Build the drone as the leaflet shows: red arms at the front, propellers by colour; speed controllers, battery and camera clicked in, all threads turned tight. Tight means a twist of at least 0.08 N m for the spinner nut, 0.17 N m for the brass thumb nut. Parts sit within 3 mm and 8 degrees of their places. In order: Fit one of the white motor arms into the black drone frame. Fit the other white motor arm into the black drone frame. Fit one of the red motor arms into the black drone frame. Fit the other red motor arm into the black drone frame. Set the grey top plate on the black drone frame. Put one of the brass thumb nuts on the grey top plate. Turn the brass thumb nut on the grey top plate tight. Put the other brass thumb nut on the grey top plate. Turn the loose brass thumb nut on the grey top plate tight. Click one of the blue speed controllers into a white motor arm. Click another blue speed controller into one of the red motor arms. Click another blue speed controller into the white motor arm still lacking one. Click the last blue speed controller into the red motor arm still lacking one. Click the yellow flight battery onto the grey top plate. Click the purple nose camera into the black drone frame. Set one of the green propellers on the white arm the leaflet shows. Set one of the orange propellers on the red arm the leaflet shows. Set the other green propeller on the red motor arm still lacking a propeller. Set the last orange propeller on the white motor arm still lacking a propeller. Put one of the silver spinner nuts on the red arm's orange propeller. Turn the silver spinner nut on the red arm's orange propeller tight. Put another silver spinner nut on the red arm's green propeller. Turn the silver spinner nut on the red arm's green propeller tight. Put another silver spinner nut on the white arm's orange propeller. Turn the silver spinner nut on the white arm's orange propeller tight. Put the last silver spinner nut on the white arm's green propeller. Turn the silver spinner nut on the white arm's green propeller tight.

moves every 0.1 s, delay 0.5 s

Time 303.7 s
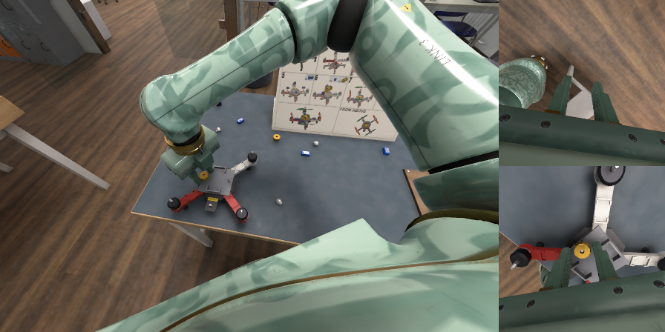C557 R470595305500600501553499585032e536519325 L349581270500600501463499593031e367538200 E480557

R500499500501441500500
R500499500500441500500
R500500500500441500500
R501500500501440501500
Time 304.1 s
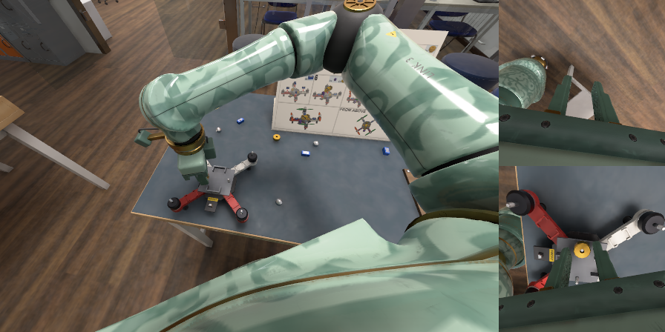C557 R470594305500600501469499595032e538528327 L349581270500600501463499593031e367538200 E480557

R501500500501440501500e501523498
R500500500500441500500
R500500499500441500500
R500500499501441500500e499522496
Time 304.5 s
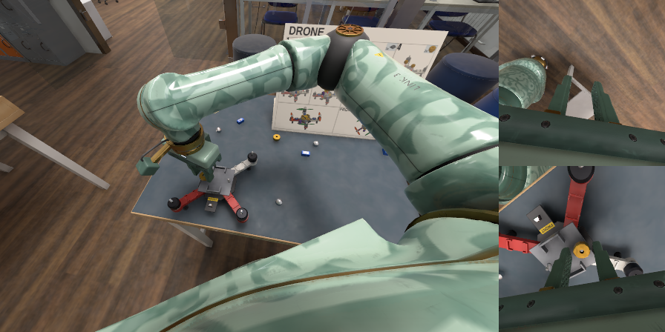C557 R470594305500600501407500538032e539536327 L349581270500600501463499593031e367538200 E480557

R500499500501440500500
R500499500500440500500
R500500500500441500500
R501500500501441501500e498523492
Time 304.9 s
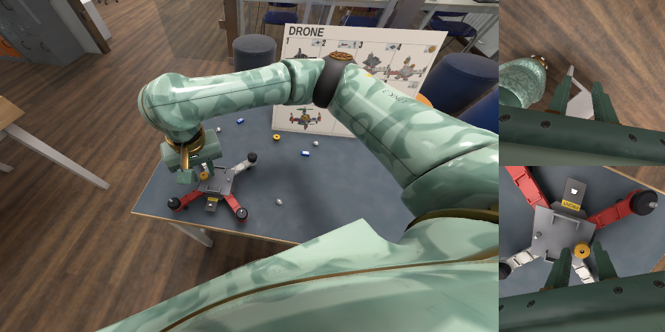C557 R470595305500600501412500453032e539545327 L349581270500600501463499593031e367538200 E480557

R501500499500440501500
R501500499500440500500
R500500500501449500500
R500500500501464500500
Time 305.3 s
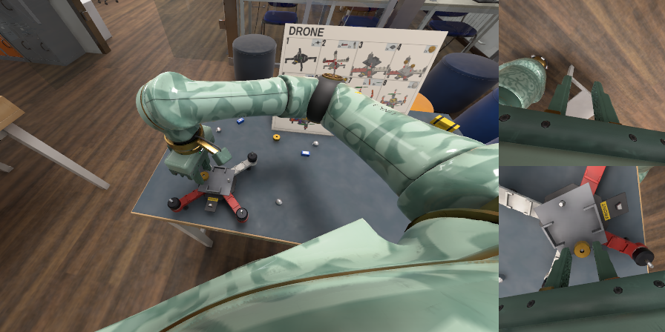C557 R470594305500600501479501402032e539554325 L349582270500600501463499593031e367538200 E480557

R500499500500479500500e497508496
R500499499500491500500
hold
hold
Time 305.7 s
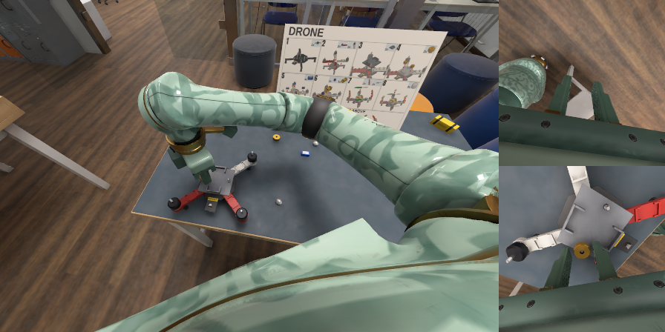C557 R470595305500600501561501421032e538563322 L349582270500600501463499593031e367538200 E480557

R501500500
hold
hold
R501499499500500500486
